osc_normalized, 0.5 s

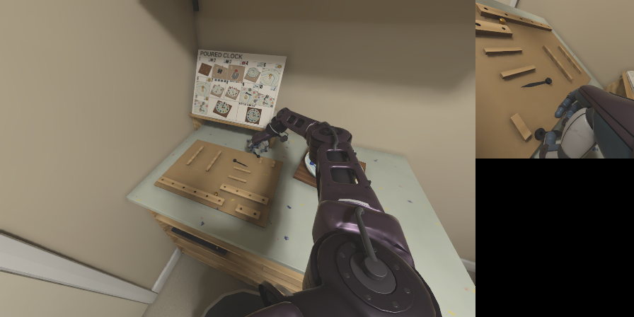R 533 -439 38, -1 0 -100, 64 77 -1, 13, tips 14 21 90, 14 58 91, 5 36 63, -8 34 55, -18 33 50. Base. Head -34 44. Camera 120 -49 532, 60 -40 -69, -56 -83 0

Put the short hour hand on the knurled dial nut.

[-0.014, -0.020, -0.119, 0.000, 0.000, 0.000, 0.69, 0.000, 0.000, 0.000, 0.000, 0.000, 0.000, 0.000, 0.000, 0.000, 0.000, 0.000, 0.000, 0.000, 0.000, 0.000, 0.000, 0.000, 0.000, 0.000, 0.000]
